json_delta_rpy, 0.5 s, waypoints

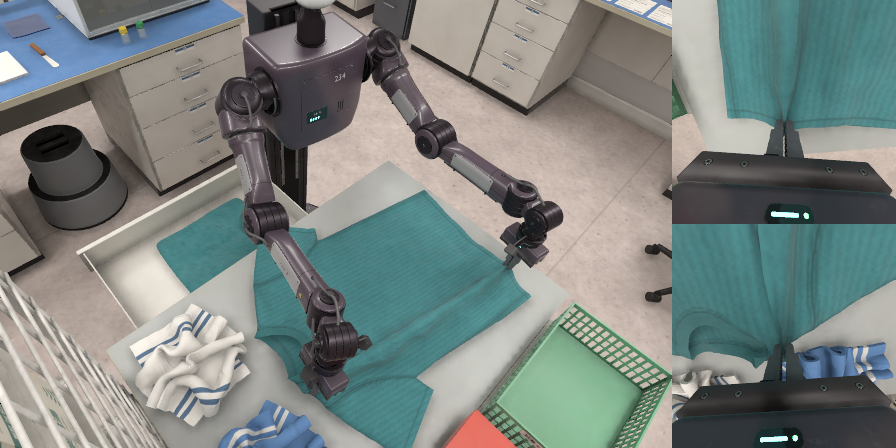R 664 -404 843, -1 -21 -98, 100 -6 0, 5. L 707 231 839, 0 0 -100, -100 7 0, 3. Base. Camera 886 -595 1816, -45 41 -79, 60 80 7

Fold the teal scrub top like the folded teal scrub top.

{"right": {"position": {"x": 0.1, "y": -0.1, "z": 0.0}, "rotation": {"roll": 0.0, "pitch": -0.2, "yaw": 0.0}, "grip": 0.06}, "left": {"position": {"x": 0.2, "y": 0.0, "z": -25.4}, "rotation": {"roll": 0.2, "pitch": -0.1, "yaw": 0.5}, "grip": 0.00}, "base": {"forward": -0.6, "left": 0.5, "turn_left": 0.0}}
